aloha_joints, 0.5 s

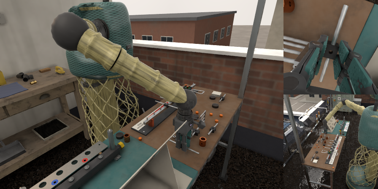R joints 105 52 42 98 -85 -53 50, 726 -401 51, 0 0 -100, -18 -98 0, 23. Torso joints 809. Base. Camera 888 -1019 616, -46 77 -44, 87 49 -5
[1.828, 0.916, 0.737, 1.704, -1.476, -0.929, 0.874, 0.21, 0.809, 0.000, 0.000, 0.000]

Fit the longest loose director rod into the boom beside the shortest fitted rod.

[1.961, 0.948, 0.732, 1.882, -1.494, -1.016, 1.000, 0.12, 0.809, 0.000, 0.000, 0.000]
